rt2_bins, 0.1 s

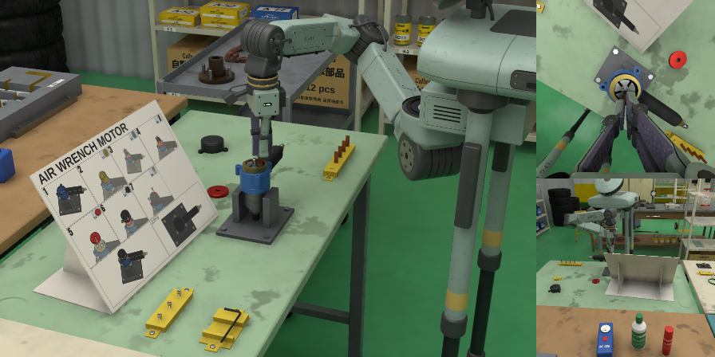R 560 129 183, 2 0 -100, 67 -74 2, 2. Base. Camera -219 1513 905, 43 -78 -45, -88 -48 -1

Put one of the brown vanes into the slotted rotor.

0 128 128 128 128 128 128 255 128 128 128
